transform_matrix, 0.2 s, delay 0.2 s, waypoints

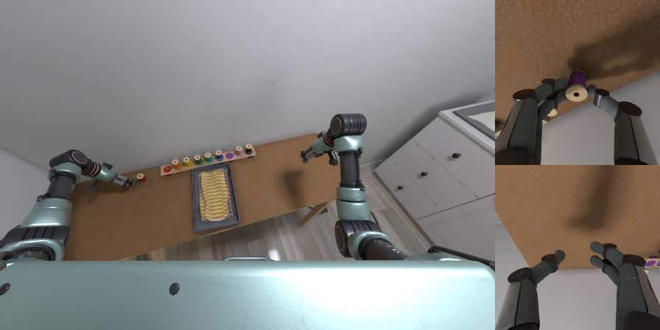R 543 -272 170, 24 8 -97, -29 96 1, 37, tips 0 -28 145, 12 27 147, -12 27 146. L 501 581 39, 23 -12 -97, 46 89 -1, 26, tips 0 22 146, 12 -22 147, -12 -19 146. Base. Head 0 56. Camera 125 1 732, 56 0 -83, 0 -100 0
right matrix: -0.928 -0.286 0.239 0.543 -0.275 0.958 0.079 -0.272 -0.252 0.008 -0.968 0.170; gripper: 0.037; thumb: 0.000 -0.028 0.145; index: 0.012 0.027 0.147; middle: -0.012 0.027 0.146
left matrix: -0.859 0.459 0.226 0.501 0.443 0.888 -0.123 0.581 -0.257 -0.006 -0.966 0.039; gripper: 0.026; thumb: 0.000 0.022 0.146; index: 0.012 -0.022 0.147; middle: -0.012 -0.019 0.146
base: 0.000 0.000 0.000
head: -0.001 0.979

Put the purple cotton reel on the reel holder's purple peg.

right matrix: -0.928 -0.286 0.239 0.543 -0.275 0.958 0.080 -0.272 -0.252 0.009 -0.968 0.169
left matrix: -0.856 0.466 0.226 0.501 0.448 0.885 -0.127 0.581 -0.259 -0.007 -0.966 0.045; gripper: 0.009; thumb: 0.000 0.013 0.144; index: 0.012 -0.016 0.146; middle: -0.012 -0.016 0.145
base: 0.000 0.000 -0.002
head: -0.010 0.978
